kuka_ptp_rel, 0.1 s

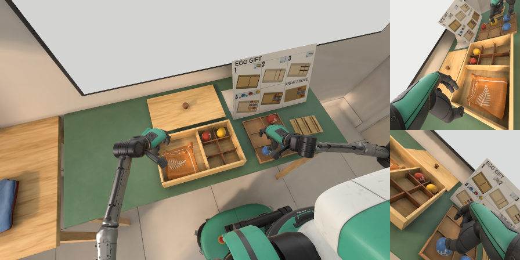R joints 50 53 -66 135 24 -81 67, 415 -100 104, 7 2 -100, 99 13 7, 32, tips 15 14 124, 15 79 126, 6 44 74, -10 41 66, -21 39 59. L joints 56 83 -50 105 102 -57 -29, 481 338 172, 0 0 -100, -72 70 0, 42, tips 15 -18 124, 24 -75 125, 7 -75 125, -10 -40 66, -21 -39 60. Torso joints 255. Base. Camera 157 303 909, 44 -14 -89, -28 -96 1

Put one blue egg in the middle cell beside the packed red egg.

R: PTP_REL {A1 -1.46, A2 1.04, A3 -0.41, A4 0.76, A5 -1.90, A6 -0.46, A7 2.04}
R: GRIP(32.2)
L: GRIP(42.0)
